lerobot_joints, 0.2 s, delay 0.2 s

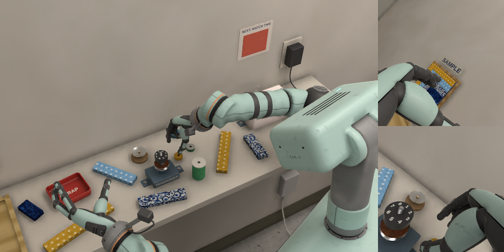R joints 66 52 -48 111 73 -95 112, 560 -123 85, 8 29 -95, 98 -21 2, 25, tips 13 13 105, 13 65 106, 5 37 63. L joints 21 15 -2 142 4 -66 124, 499 210 260, 83 -55 10, -53 -83 -18, 81, tips 13 10 103, 18 -89 104, 3 -89 105. Torso joints 224. Camera -55 514 974, 49 -55 -68, -75 -66 0
{"right_j1.pos": 65.6, "right_j2.pos": 52.3, "right_j3.pos": -47.6, "right_j4.pos": 111.3, "right_j5.pos": 72.8, "right_j6.pos": -95.2, "right_j7.pos": 112.4, "right_grip.pos": 31, "right_thumb_x.pos": 13.2, "right_thumb_y.pos": 13.0, "right_thumb_z.pos": 104.7, "right_index_x.pos": 12.9, "right_index_y.pos": 65.2, "right_index_z.pos": 106.0, "right_middle_x.pos": 5.0, "right_middle_y.pos": 36.5, "right_middle_z.pos": 62.5, "left_j1.pos": 21.3, "left_j2.pos": 14.6, "left_j3.pos": -2.4, "left_j4.pos": 142.5, "left_j5.pos": 4.2, "left_j6.pos": -66.0, "left_j7.pos": 123.9, "left_grip.pos": 100, "left_thumb_x.pos": 12.7, "left_thumb_y.pos": 10.2, "left_thumb_z.pos": 103.3, "left_index_x.pos": 17.8, "left_index_y.pos": -89.0, "left_index_z.pos": 104.3, "left_middle_x.pos": 3.4, "left_middle_y.pos": -89.4, "left_middle_z.pos": 105.3, "t1.pos": 223.5}

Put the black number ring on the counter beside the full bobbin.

{"right_j1.pos": 63.5, "right_j2.pos": 52.1, "right_j3.pos": -42.9, "right_j4.pos": 116.7, "right_j5.pos": 70.0, "right_j6.pos": -92.7, "right_j7.pos": 125.0, "right_grip.pos": 31, "right_thumb_x.pos": 13.3, "right_thumb_y.pos": 13.1, "right_thumb_z.pos": 104.7, "right_index_x.pos": 12.9, "right_index_y.pos": 65.2, "right_index_z.pos": 106.0, "right_middle_x.pos": 4.7, "right_middle_y.pos": 37.0, "right_middle_z.pos": 61.9, "left_j1.pos": 21.3, "left_j2.pos": 14.6, "left_j3.pos": -2.4, "left_j4.pos": 142.5, "left_j5.pos": 4.2, "left_j6.pos": -66.0, "left_j7.pos": 123.9, "left_grip.pos": 100, "left_thumb_x.pos": 12.7, "left_thumb_y.pos": 10.2, "left_thumb_z.pos": 103.3, "left_index_x.pos": 17.8, "left_index_y.pos": -89.0, "left_index_z.pos": 104.3, "left_middle_x.pos": 3.4, "left_middle_y.pos": -89.4, "left_middle_z.pos": 105.3, "t1.pos": 223.5}
